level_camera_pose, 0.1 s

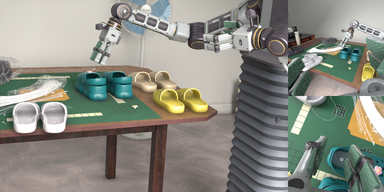R -178 394 1925, -38 89 -23, -43 5 90, 46. L 241 195 1439, -74 7 67, 63 -29 72, 112. Camera 585, 2 28 96, 100 -6 0
R456599731462589477457505590046 L560549610426507567563471572112

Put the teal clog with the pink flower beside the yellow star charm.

R456601731462590477457506590046
